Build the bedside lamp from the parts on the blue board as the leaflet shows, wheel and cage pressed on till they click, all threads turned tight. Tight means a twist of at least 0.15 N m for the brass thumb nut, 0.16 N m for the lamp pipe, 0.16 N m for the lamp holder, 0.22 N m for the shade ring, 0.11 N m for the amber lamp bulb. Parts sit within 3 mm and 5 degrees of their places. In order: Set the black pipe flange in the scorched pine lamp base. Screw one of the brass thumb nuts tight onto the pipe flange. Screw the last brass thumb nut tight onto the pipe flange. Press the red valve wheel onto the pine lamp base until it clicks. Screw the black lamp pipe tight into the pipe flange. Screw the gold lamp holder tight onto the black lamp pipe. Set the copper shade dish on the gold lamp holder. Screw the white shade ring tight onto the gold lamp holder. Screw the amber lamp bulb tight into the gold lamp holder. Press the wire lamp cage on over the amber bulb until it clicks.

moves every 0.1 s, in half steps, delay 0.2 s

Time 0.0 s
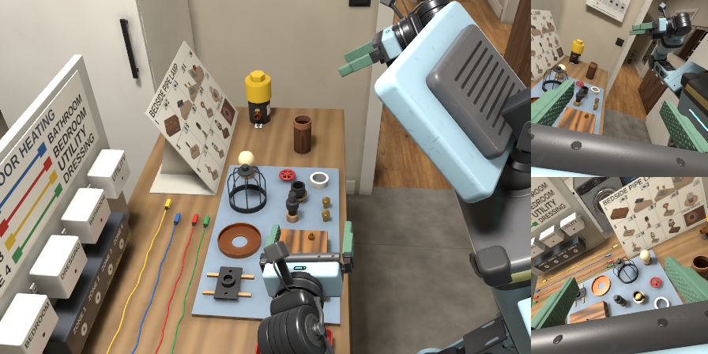C540 R539638508414550509522521595110e613663553 L515652396517507598597480484110e545700301

hold
R502492499 L500492500
R503476500e504478499 L503474500e501476502
R506458500500500503500e506462500 L504456499500500503500e507456502
R504446499e510450499 L504446499e510444502
R502452499e514446498 L501452502e510446502
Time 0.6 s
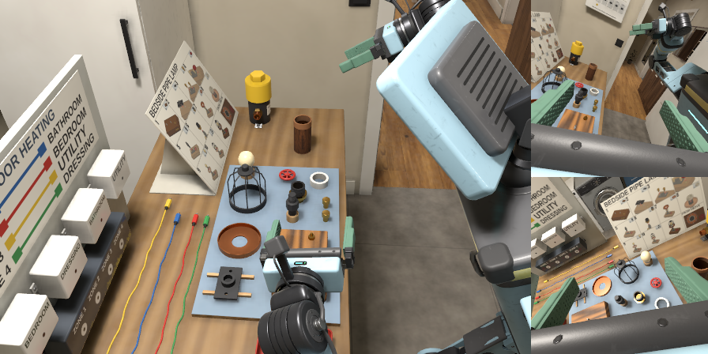C540 R540634508413549509522521595110e614661553 L515647396517507598597481484110e544698302

R498460501e514452498 L498462501e513452502
R494478500e507468499 L496480501e518464503
R493496501500500497500e498488501 L494500500500500497500
R496506501e497500500
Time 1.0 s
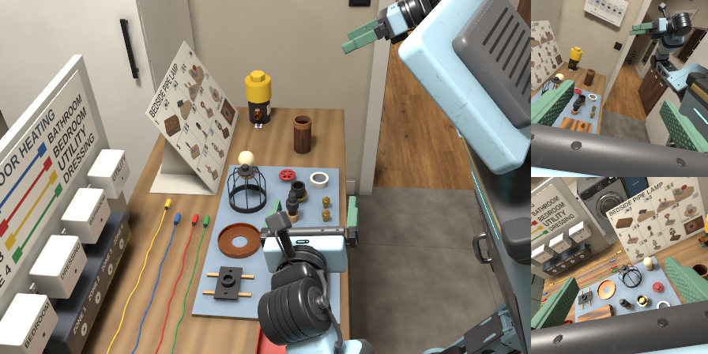C540 R540624508413549509521521595110e617649553 L516637396517507598597482484110e547686302

R497504500e500500500
Re504496499
hold
L500500500
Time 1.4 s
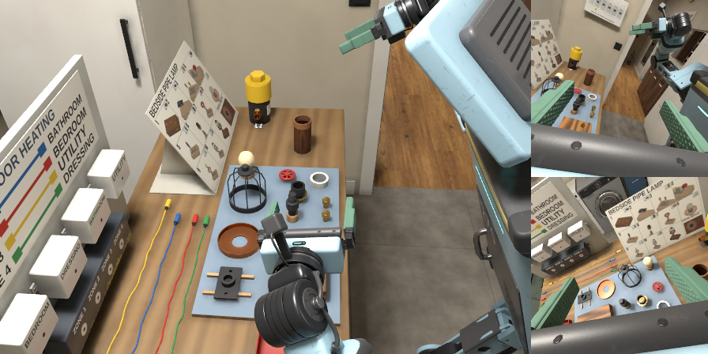C540 R539624508414550509522521595110e617647553 L515638396518507598597480484110e548685302

R500500500 B499497503
B497491507
B494485511
B492479514
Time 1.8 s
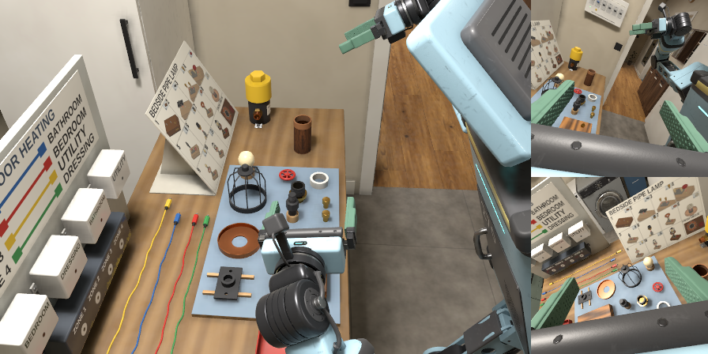C540 R539624508414550508521520596110e616648554 L515638395516506598597480485110e550685303

B490474518
B489470521
B488468523
B488466525
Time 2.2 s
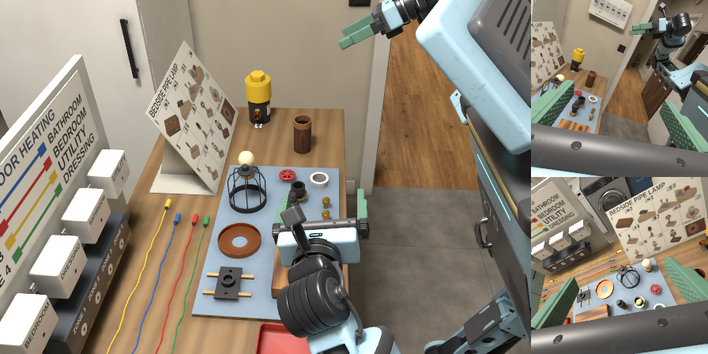C540 R539624514413550504517520596110e614648561 L520638400512507599597480489110e557685308

B487465526
B487465526
B488466524
B489468523
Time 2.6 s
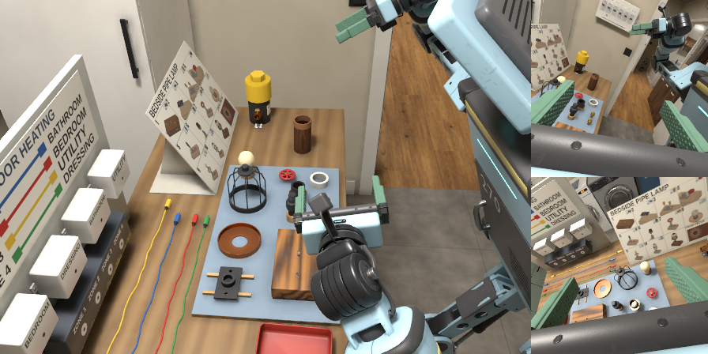C540 R537624522413550498509521597110e609648574 L527638407504507600598480497110e571685317

B490472521
B491476518
B492481514
B494486510
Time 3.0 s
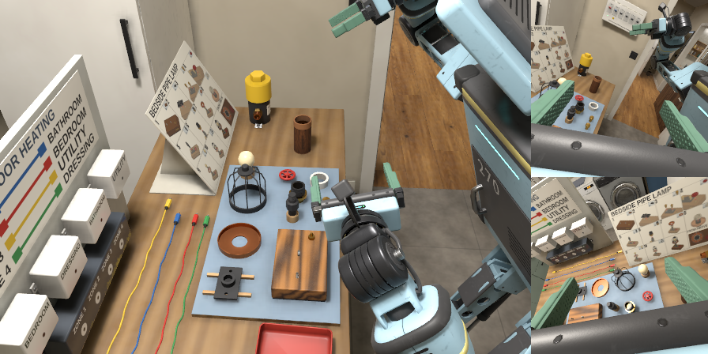C540 R534624529414550491502521598110e601648589 L533638414497507600598480504110e585685329

B497492506
hold
hold
hold
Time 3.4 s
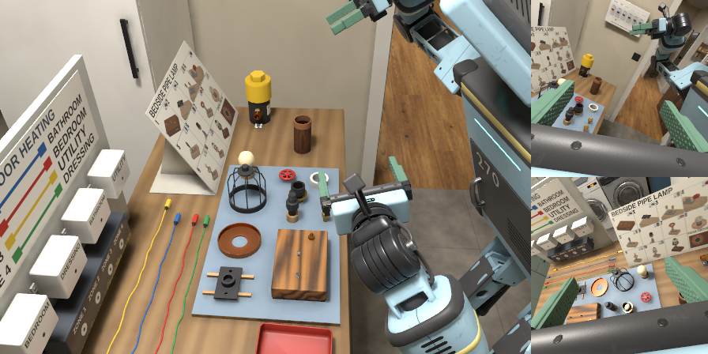C540 R534624532414550489500521598110e599648592 L535638417495507600598481506110e588685333

hold
hold
hold
hold
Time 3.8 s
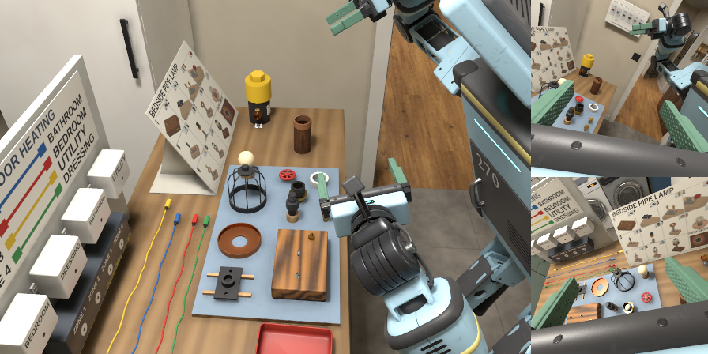C540 R534624531414550489500521598110e599648592 L535638416495507600598480506110e588685332

L483518504492490494460
L464536513482480489460
L442558521472468482460
L423576527463456479460
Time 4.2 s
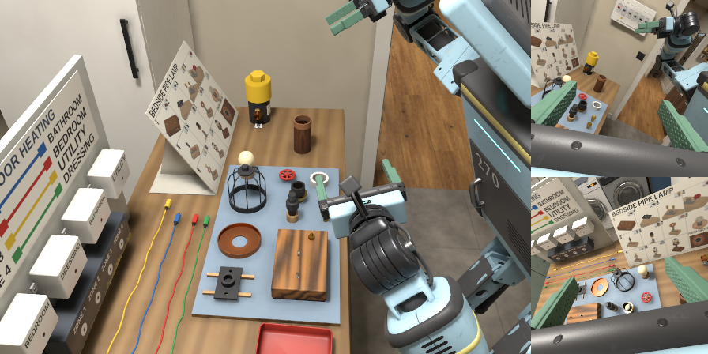C540 R534624531414550489500521598110e599648592 L532641417490511599597478512097e588684332

L414584526462446477500
L412588523463442479500
L413588522465440480500
L413586522466438482500
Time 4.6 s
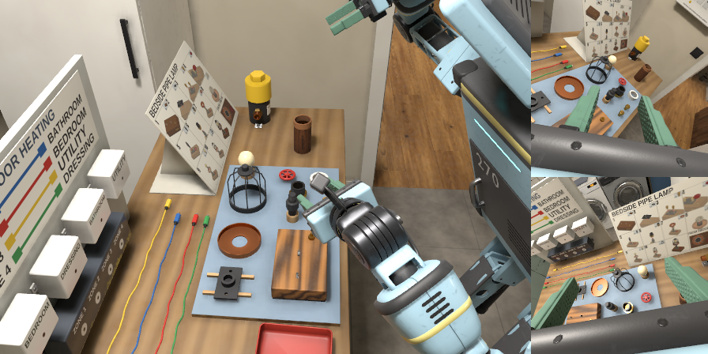C540 R534624531414550489500520598110e599648592 L513660423459543581578471555050e583673332

L413584519467436483500
L415584518470434486500
L416584516471432491500
L420582514471434493500
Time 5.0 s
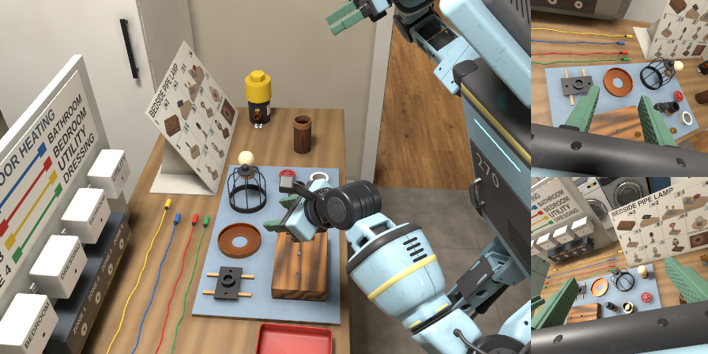C540 R534624531414550490500520598110e599647592 L494678427437565543541480589050e571669345

L428572509475440498500
L443562504479448500500
L462548501487468500500
L479532500494488502500
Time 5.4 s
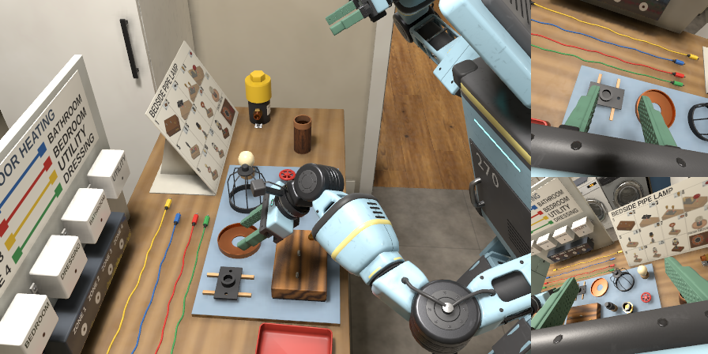C540 R533624531414550490500520598110e599647592 L480693429430571505502495600050e563669363

L490518498
hold
hold
hold
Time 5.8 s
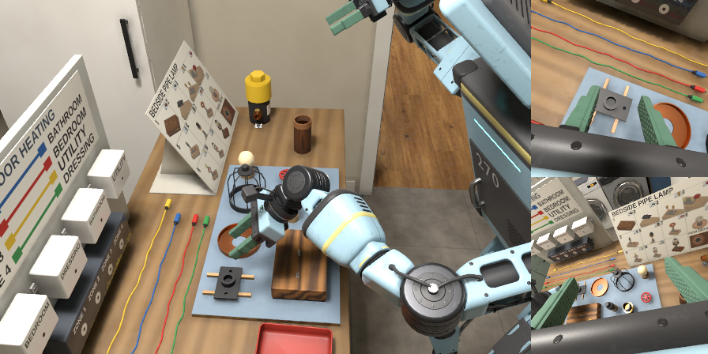C540 R534624531414550489500520598110e599648592 L475699429429570495492500600050e562670372

hold
L509520498
L517542496502498499500
L510562494
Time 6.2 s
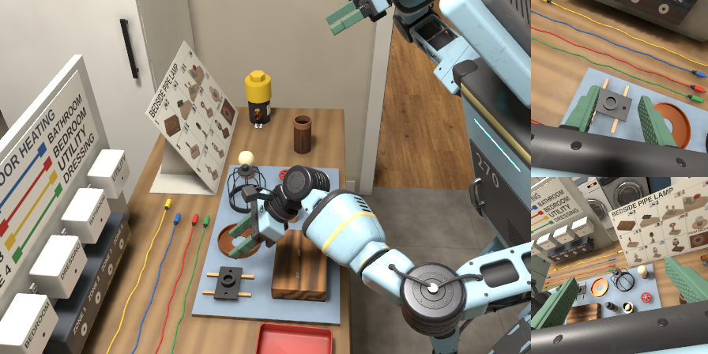C540 R534624531414550489500521598110e599648592 L476701429429570495492499600050e562671372

L500570494500498500500e506516495
L490558495e501506502
L485534497e501504507
L490516501
